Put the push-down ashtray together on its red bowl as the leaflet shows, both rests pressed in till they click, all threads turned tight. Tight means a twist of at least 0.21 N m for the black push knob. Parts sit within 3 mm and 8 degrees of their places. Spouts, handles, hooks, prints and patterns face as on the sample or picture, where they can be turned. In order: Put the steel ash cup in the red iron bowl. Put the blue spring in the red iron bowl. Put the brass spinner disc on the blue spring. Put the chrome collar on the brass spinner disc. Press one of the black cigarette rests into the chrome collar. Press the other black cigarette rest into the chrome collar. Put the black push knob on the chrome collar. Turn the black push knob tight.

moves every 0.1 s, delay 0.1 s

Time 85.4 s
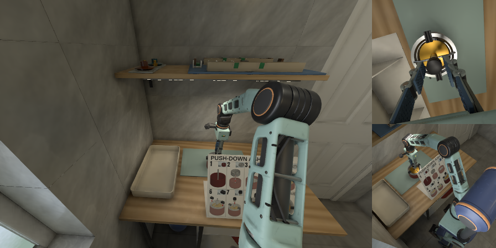C530 R545633392500600500485500599041e549526312

R500500500500445501500
R500500500501446500500
R500500500501445500500
R500501500500444500500
R500500500500458500481
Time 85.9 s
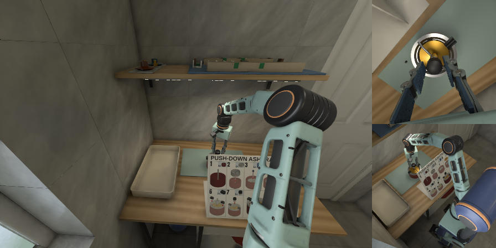C530 R545633392499600500407499536041e557528312

R500500500500478500500
R500500500500494500500
R500500500
hold
hold
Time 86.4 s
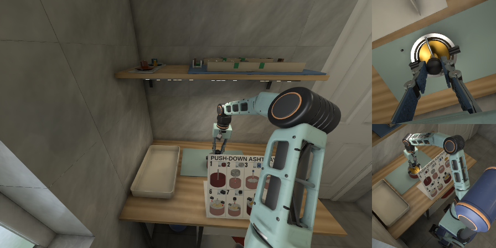C530 R545633392499600500402499517031e559529312

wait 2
R500500500500522500500
R500500500500544500500
R500500500500551500500
R501500500500550500500
R501500500500552500500
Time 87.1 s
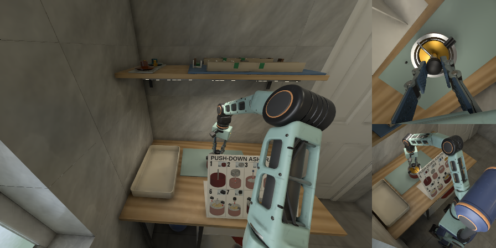C530 R545633392499600500430499571031e553527312

R501500500500551500500
R501500500500552500500
R501500499500552500500
R501500499500551500500
R501500499500551500500
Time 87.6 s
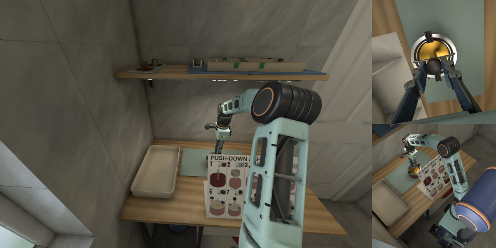C530 R545633392499600500520500598031e546525312

R501500499499551500500
R501500499499551500500
R501500499499552500500
R501500499499552500500
R501500499499551500500
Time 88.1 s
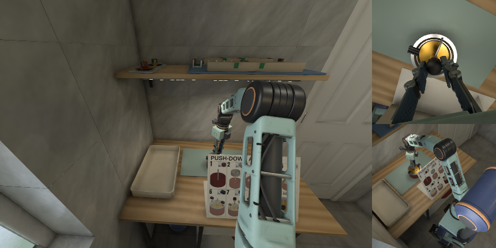C530 R545633392500600500593500538031e539524313

R501500499499552500500
R501500498499551501500
R501500498500550501500
R500500499500551500500
R500500499500551500500
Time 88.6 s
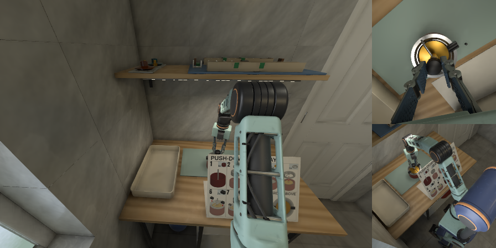C530 R545633392500600500583500445031e532524314

R500500499500552501500
R500500499500552501500
R500500499500551500500
R500500499500551500500
R500500499500551500500
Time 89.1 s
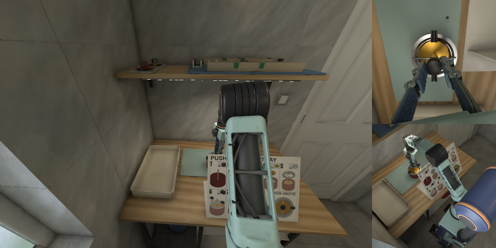C530 R545634392499600500510500400031e526525315

R500500499500551500500
R500500499500552500500
R500500499500551500500e490502502
R500499500500552500500
R500499500500550500500
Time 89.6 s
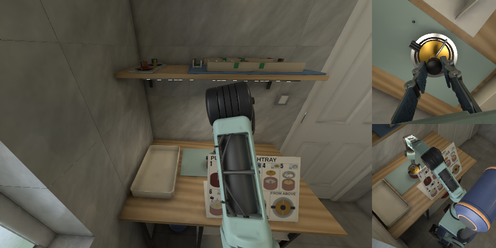C530 R545634391499600500417499444031e518526317

R500499500500545500500
R500499500499536500500
R500499500500528500500
R501499500500520500500
R501499500500512500500
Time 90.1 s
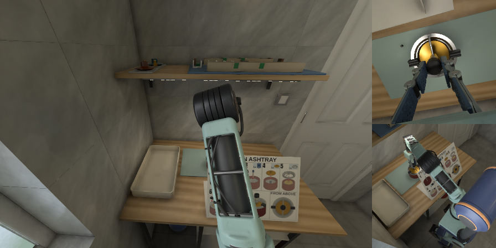C530 R545634391499600500401499510031e513528318

hold
hold
R501499500500501500521
hold
hold
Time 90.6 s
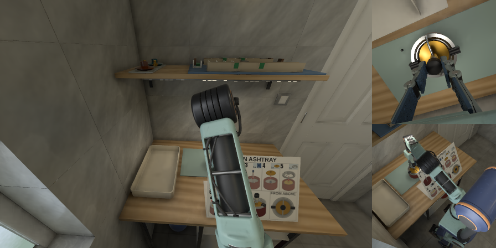C530 R545634392499600500401499517039e513528318

hold
R499500500
R499495500
R500488499
R502477498
